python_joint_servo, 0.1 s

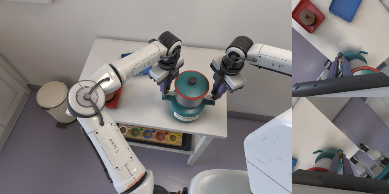R joints 124 -2 -124 71 -44 74 116, 486 24 168, 0 1 -100, -87 -50 0, 15. L joints 124 39 -121 91 -64 82 92, 496 231 169, 1 0 -100, 74 -67 0, 15. Torso joints 355. Base. Camera 49 233 890, 48 9 -87, 10 -99 -5
right.servo_j([2.172, -0.038, -2.160, 1.246, -0.771, 1.291, 2.028])
right.gripper.move(0.015)
left.servo_j([2.167, 0.675, -2.120, 1.594, -1.124, 1.425, 1.600])
left.gripper.move(0.015)
torso.move(0.355)
base.move(0.000, 0.000, 0.000)

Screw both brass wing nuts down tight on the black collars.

right.servo_j([2.220, -0.069, -2.232, 1.252, -0.684, 1.252, 2.417])
right.gripper.move(0.000)
left.servo_j([2.168, 0.676, -2.119, 1.600, -1.120, 1.425, 1.602])
left.gripper.move(0.000)
